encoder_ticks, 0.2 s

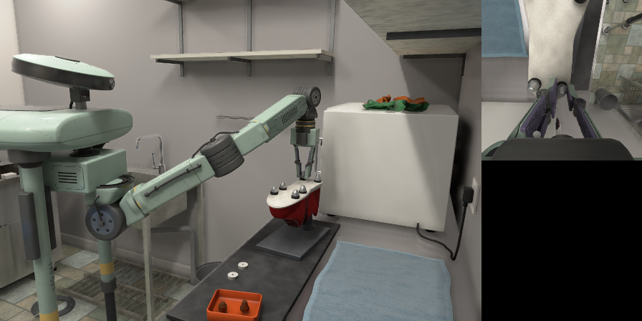R joints -2 119 -85 49 -70 112 -21, 747 300 1117, 0 0 -100, -97 23 0, 17. Torso joints 616. Base. Camera 779 -895 1406, -19 96 -21, 98 20 0
2024,3406,1082,2600,1253,3327,1813,17,616,0,0,2048

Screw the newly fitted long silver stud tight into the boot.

2020,3418,1055,2596,1273,3321,2125,11,616,0,0,2048
